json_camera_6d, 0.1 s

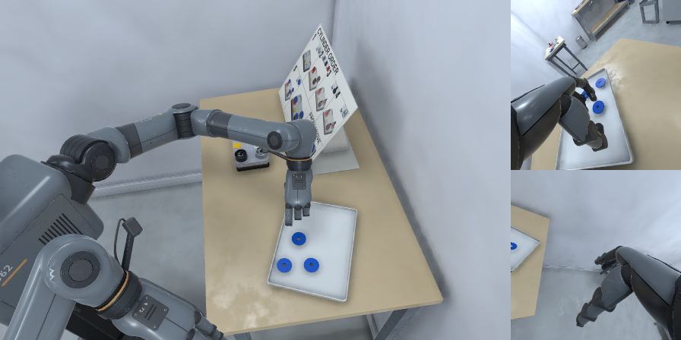R -111 260 583, 9 62 78, 89 30 -34, 96, tips 17 -13 122, 29 106 123, 6 107 125, -18 107 121. L 103 114 984, 8 62 78, 3 -79 62, 29, tips 17 -16 108, 27 -78 109, 6 -44 75, -13 -40 67. Base. Camera 915, -9 -62 -78
{"right": {"position": [-0.111, 0.260, 0.583], "rotation": [0.447, -0.724, 0.526, 0.890, 0.301, -0.342], "gripper": 0.096, "thumb": [0.017, -0.013, 0.122], "index": [0.029, 0.106, 0.123], "middle": [0.006, 0.107, 0.125], "ring": [-0.018, 0.107, 0.121]}, "left": {"position": [0.103, 0.114, 0.984], "rotation": [-0.996, 0.023, 0.085, 0.034, -0.786, 0.618], "gripper": 0.029, "thumb": [0.017, -0.016, 0.108], "index": [0.027, -0.078, 0.109], "middle": [0.006, -0.044, 0.075], "ring": [-0.013, -0.040, 0.067]}, "base": [0.000, 0.000, 0.000]}

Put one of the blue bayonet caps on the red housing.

{"right": {"position": [-0.111, 0.260, 0.583], "rotation": [0.446, -0.725, 0.525, 0.890, 0.301, -0.341], "gripper": 0.096, "thumb": [0.017, -0.013, 0.122], "index": [0.029, 0.106, 0.124], "middle": [0.006, 0.107, 0.125], "ring": [-0.018, 0.107, 0.121]}, "left": {"position": [0.121, 0.154, 0.951], "rotation": [-0.996, 0.029, 0.089, 0.033, -0.782, 0.622], "gripper": 0.030, "thumb": [0.017, -0.015, 0.109], "index": [0.027, -0.078, 0.109], "middle": [0.006, -0.044, 0.075], "ring": [-0.013, -0.040, 0.066]}, "base": [0.000, 0.000, 0.000]}
